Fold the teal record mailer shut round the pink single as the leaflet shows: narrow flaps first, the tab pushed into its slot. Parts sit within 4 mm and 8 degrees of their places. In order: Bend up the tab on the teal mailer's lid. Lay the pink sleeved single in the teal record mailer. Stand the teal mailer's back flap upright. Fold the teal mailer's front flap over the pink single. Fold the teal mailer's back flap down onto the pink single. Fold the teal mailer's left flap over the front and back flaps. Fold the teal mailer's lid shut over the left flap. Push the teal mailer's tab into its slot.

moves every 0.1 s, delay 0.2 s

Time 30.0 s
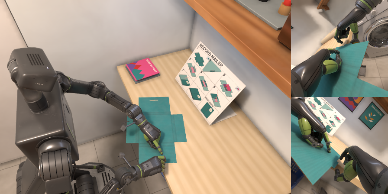C549 R515763366548585522576447536020t516523612i516571614m506544570r490540563l479539556e423750291 L509769397525593475433535565000t533422594i529387620m505460564r490463559l478463554e424737474

Li500504501
Rt499496500r500500502l500500502 Li500505502
Li500507502
R502501502 Lt500502502
R507505505 Li500508503
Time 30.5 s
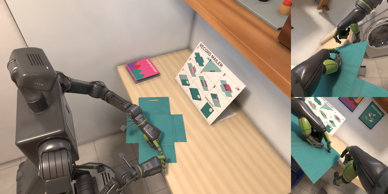C549 R515763366548585523576447537036t515512613i515582613m506544574r490540565l479539559e422750291 L509769397525593475433536565000t532421594i529386620m505460564r490463559l478463554e424737474

R508505509 Li500506502
R505501512 Li500506503
R500497511 Li500507503
R499493506 Li500508503
R499491501 Li500509503
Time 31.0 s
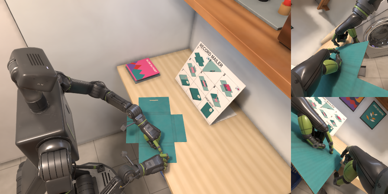C549 R518765370548585523576447537036t515512613i515582613m506544574r490540566l479539560e425752295 L509769397525593475433536565000t533422594i529387620m505460564r490463559l478463554e424737474

R500490498 Li500510503
R500490498
R500490499
R499490501 Li500510503
R499491503 Li499510504
